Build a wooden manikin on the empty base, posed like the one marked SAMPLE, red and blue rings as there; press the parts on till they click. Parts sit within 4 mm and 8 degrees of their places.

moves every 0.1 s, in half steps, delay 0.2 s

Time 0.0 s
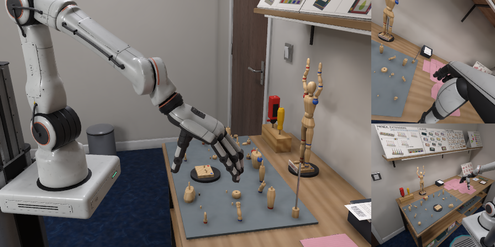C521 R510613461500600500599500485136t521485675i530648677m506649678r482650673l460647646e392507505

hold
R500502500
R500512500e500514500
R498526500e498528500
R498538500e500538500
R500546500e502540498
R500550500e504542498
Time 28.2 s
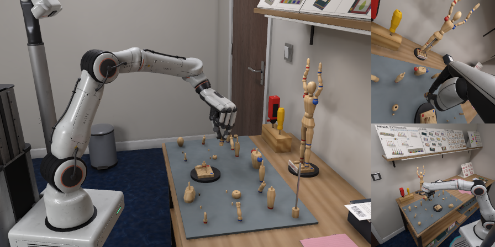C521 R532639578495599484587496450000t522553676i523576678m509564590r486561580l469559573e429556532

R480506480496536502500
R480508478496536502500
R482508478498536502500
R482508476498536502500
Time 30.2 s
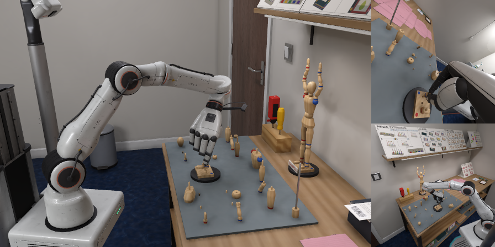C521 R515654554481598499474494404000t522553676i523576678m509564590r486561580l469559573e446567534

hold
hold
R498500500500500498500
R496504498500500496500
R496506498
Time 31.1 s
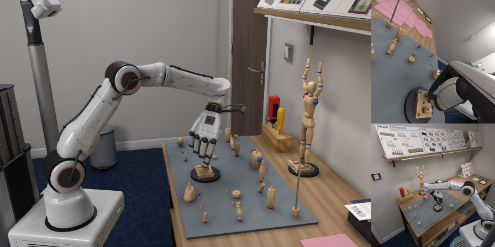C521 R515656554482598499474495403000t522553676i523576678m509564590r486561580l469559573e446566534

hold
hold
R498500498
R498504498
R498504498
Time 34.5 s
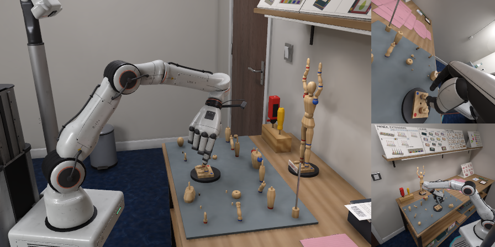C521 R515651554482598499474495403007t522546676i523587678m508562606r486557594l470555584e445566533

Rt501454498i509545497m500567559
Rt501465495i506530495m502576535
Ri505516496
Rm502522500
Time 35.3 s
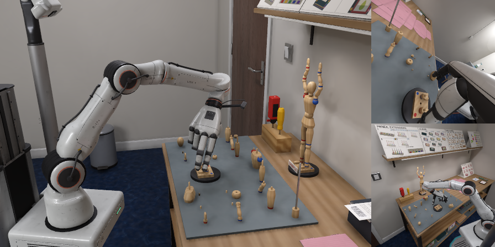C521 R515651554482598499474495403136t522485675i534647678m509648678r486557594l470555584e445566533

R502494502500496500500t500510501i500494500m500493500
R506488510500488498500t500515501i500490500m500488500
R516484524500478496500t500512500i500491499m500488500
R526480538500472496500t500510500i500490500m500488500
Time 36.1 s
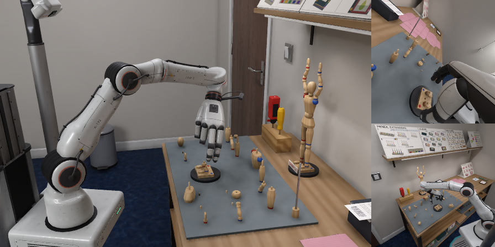C521 R522647564485599496499495400096t522509677i533625678m509627678r486557594l470555584e445567537

R526488540504464494500t500509500i500488500m500488500
R526490538504464494500t500509500i500488500m500488500
R526488538504464492500t500509500i500488500m500488500
R526490536506466492500t500509500i500488500m500488500
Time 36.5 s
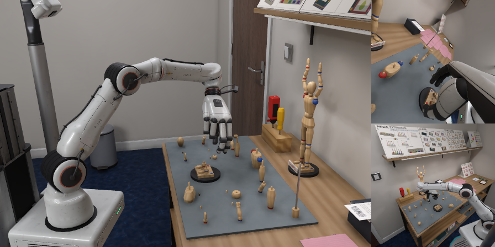C521 R529645573489599493526496403067t522522677i534610678m509611678r486557594l470555584e444569541

R524490536506466494500t500510500i500494500m500489500
R526490536506464494500t500509500i500495500m500495500
R528488538506464494500t500504500m500497500
R528488536506464496500t500500499
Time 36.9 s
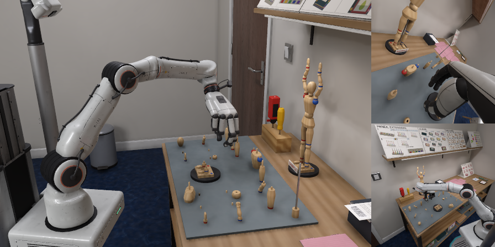C521 R535644581494600493551497414041t522534677i534598678m509596678r486557594l470555584e442568542

R530490540506464496500t500504499i500497499m500497499r500500498l501501499
R532492542508466496500t500502500i500499500m500499500r500501500l500501500
R532492544508466496500m500501500r500500501
R532492542506468496500i500501500r500500501l500500501
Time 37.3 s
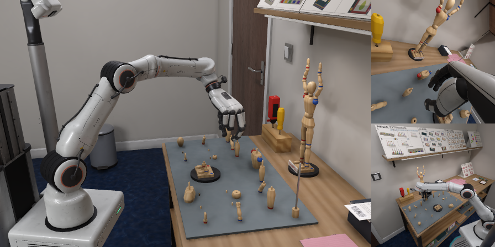C521 R542642590497600495572499431034t522538676i534594678m509594677r486557593l470556584e441567542

R528496538506472496500
R522502528506474496500
R514508516506482496500
R504512504
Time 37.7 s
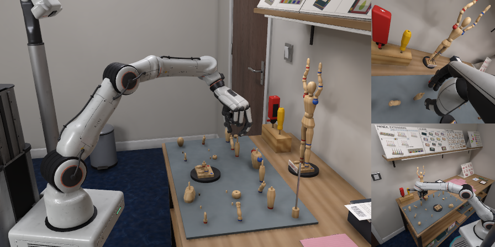C521 R549642599499600497586500449035t522538677i534594678m509595678r486557594l470556585e442569543

R500510498
hold
R498498498
hold
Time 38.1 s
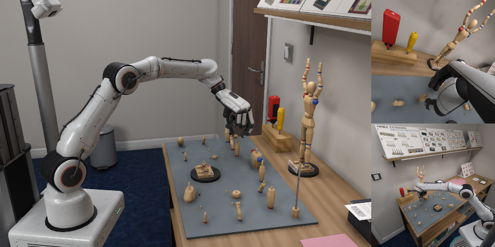C521 R551644601500600499589500454035t522538677i534594678m509595678r486557594l470556585e442569543

hold
R498502498
R498510498
R496520498
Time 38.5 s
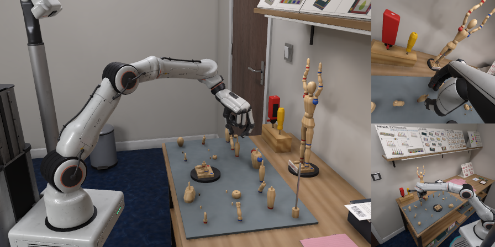C521 R551644601500600500589500454035t522538677i534594678m509595678r486557594l470556585e442568543

R496530500
R498534500
R498538498
R498534498
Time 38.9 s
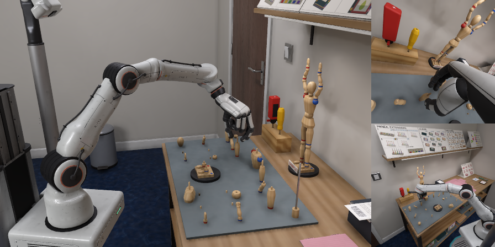C521 R551650601500600499589500454035t522538677i534594678m509595678r486557594l470556585e443569543

R498528498
R498518498
R498508498
hold
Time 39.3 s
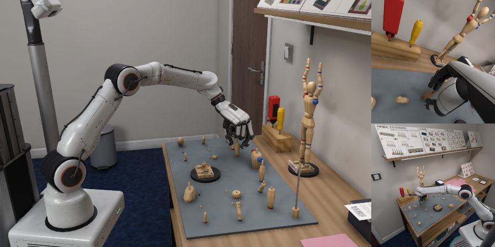C521 R551658601500600499589500454035t522538677i534594678m509595678r486557594l470556585e444570544

R498498498
Rt500503500i500497500m500497500
Rt500505500i500496500m500495500
Ri500496500m500495500
Rt499504500i500496500m500495500
Rt499504500i500496500m500495500
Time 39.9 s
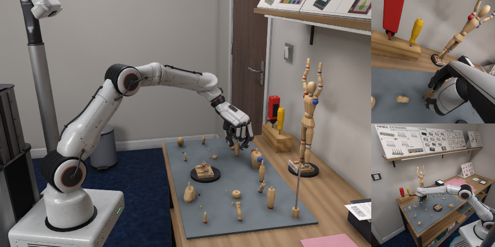C521 R551658601500600500589500454029t522541677i534592678m509592678r486557594l470556585e444570544

Rt500504500i500496500m500495500
Rt500504500i500496500m500495500
Rt500504500i500495500m500495500
Rt500504500i500495500m500495500
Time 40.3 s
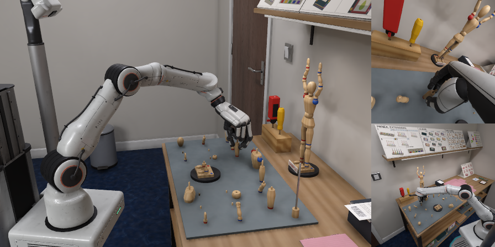C521 R551658601500600499589500454018t521546677i534587678m509586678r486557594l470556585e444570544

Rt500499500i500495500m500500499
Rt500507498i499498499m500497498r500500499
Rt502519494i498494497m499492496r500500496l501500497
Rt502523492i498492496m499490496l501501496
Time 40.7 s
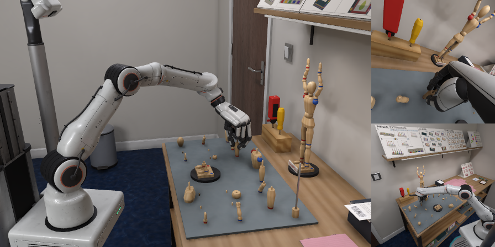C521 R551658601500600500589500454013t521547677i534582678m509582678r486557594l470556585e444570544

Rt502521493r500500496
Ri499490496r500500496l501501496
R498494500t502519494i498490497r500500496
R498490500r500501496l500501497
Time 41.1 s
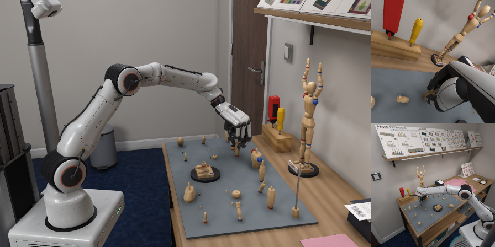C521 R551658601500600499589500454010t522551676i533583678m509581677r486557590l470556581e444570544

R498482498i498491497r500501496l500501497
R498476498
R498472498r499501496l500501497
R498474498
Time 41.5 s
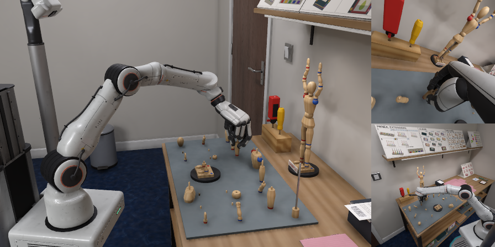C521 R551657601500600499589500454010t522551676i533582678m509581677r486558584l470558576e443570544

R498478498r499502498l500501497
R498484498
Rr500502499
hold
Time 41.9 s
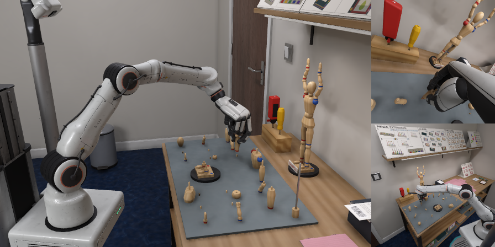C521 R551652601500600500589500454010t522551676i534582678m509581677r486559581l469559573e443569543

hold
R490490492
R482484484
R468478470
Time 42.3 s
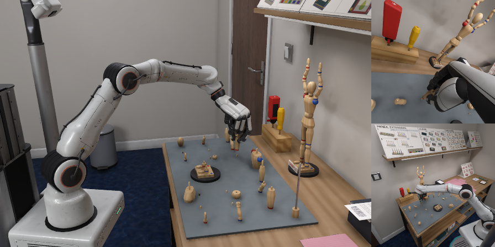C521 R551651601500600499589500454010t522551676i534582678m509581677r486561580l469559572e443569543

R454478456
R438474443t501521493i498490497m500490496
R427476435498500500500t502524492i498488496m500489495
R423476429496500498500t502526490i498487495m499487494
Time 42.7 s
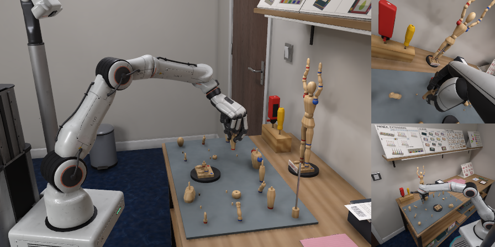C521 R544647595501600500589499454010t522551676i534582678m509581677r486561580l469559572e437562537

R423478429t502528490i497486495m499486494
R425482433
R433486439
R444490448496500500500
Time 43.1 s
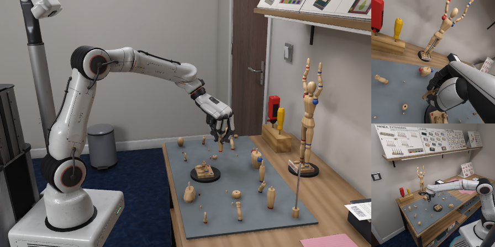C521 R528642580503600499589497454009t521551676i534582678m509581678r486561580l469559572e421551524

R454492456
R464498466
R474504474
R486512486
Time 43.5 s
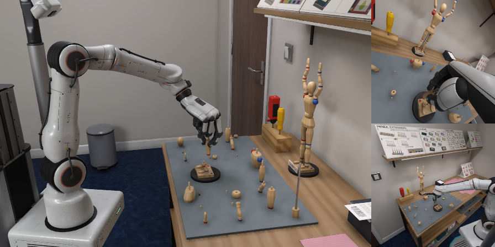C521 R516640568504600498589496454009t521551676i534582678m509581678r486561580l469559572e409546513

R496514496
hold
hold
R498498498
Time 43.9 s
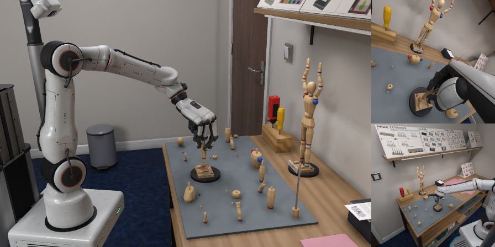C521 R512643565503600498589496454009t521551676i534582678m509581678r486561580l469559572e407546511

hold
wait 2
R500502500498500500500
R500506500
R500508500
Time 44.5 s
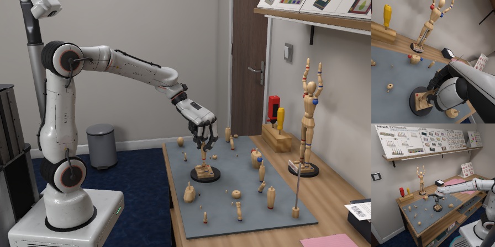C521 R512643565503600497589496454009t521551676i534582678m509581678r486561580l469559572e407546511

R498508498
R498508498500500498500
R500506498
R500504498
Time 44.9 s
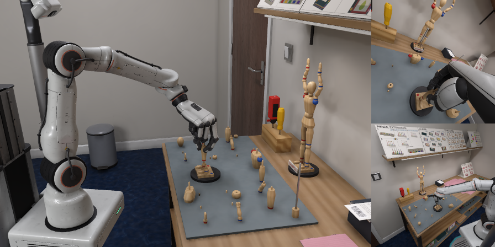C521 R512645565503600496589496454009t521551676i534582678m509581678r486561580l469559572e408546512

hold
hold
hold
hold
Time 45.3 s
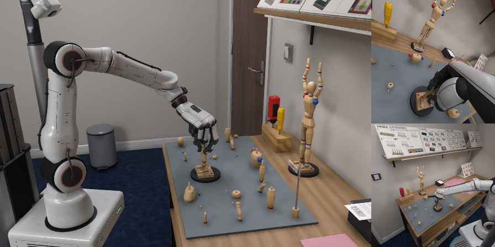C521 R513646565503600496589495454009t521551676i534582678m509581678r486561580l469559572e408546512

R498500498
R500502498
R500504498
R500504498
